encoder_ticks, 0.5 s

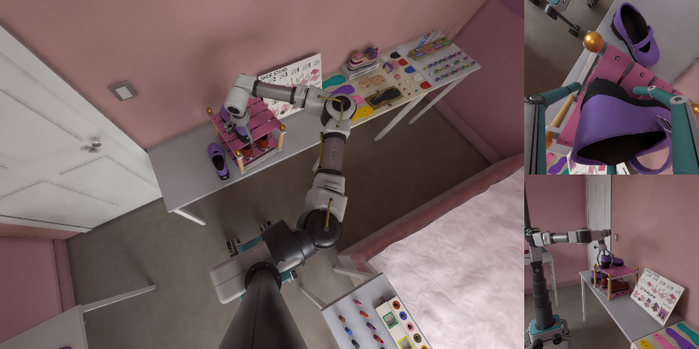R joints 99 44 -100 91 -95 81 -141, 599 -198 270, 20 -8 -98, 97 15 18, 108, tips 0 -74 200, 47 27 199, -46 27 199. Torso joints 423. Base. Camera 36 -33 1162, 32 -16 -93, -44 -90 0
3179,2554,907,3089,962,2974,448,108,0,-74,200,47,27,199,-46,27,199,423,0,0,2048

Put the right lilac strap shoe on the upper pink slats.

3232,2566,936,3105,1000,3039,442,108,0,-74,200,47,27,199,-46,27,199,423,0,0,2048
